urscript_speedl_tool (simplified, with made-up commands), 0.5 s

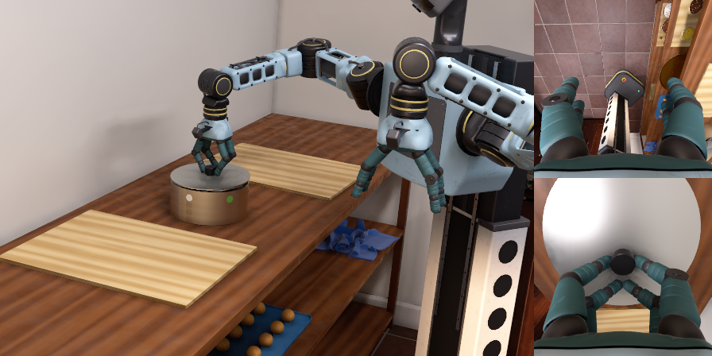R -94 638 2058, 3 100 5, -87 0 49, 25, tips 19 -20 131, 19 20 131, -19 7 127, -19 -8 127. L 244 429 1295, 0 100 0, -91 0 41, 112, tips 19 66 131, 19 -66 131, -19 -66 131, -19 66 131. Base. Camera 1536, 2 30 95, 100 -6 0

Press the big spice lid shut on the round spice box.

right: speedl(in_tool([0.002, 0.001, 0.019, 0.00, 0.11, 0.00]), a=5)
right: rq_move(233)
right: set_thumb([0.000, 0.000, 0.000])
right: set_index([0.000, 0.000, 0.000])
right: set_middle([0.000, 0.000, 0.000])
right: set_ring([0.000, 0.000, 0.000])
left: speedl(in_tool([0.000, 0.000, 0.000, 0.00, 0.00, 0.00]), a=5)
left: rq_move(0)
left: set_thumb([0.000, 0.000, 0.000])
left: set_index([0.000, 0.000, 0.000])
left: set_middle([0.000, 0.000, 0.000])
left: set_ring([0.000, 0.000, 0.000])
set_base([0.000, 0.000, 0.000])
